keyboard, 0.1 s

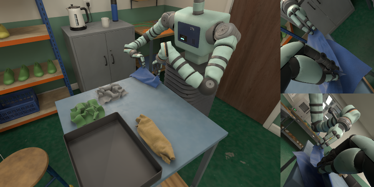R 20 526 1023, 35 74 -57, 39 -67 -63, 0, tips 12 37 105, 18 41 105, 3 42 107. L 107 509 883, 8 99 -11, 59 -14 -79, 0, tips 16 -34 106, 23 -42 105, 7 -41 106. Base. Camera 576, -1 60 80, 100 1 0

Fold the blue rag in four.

-
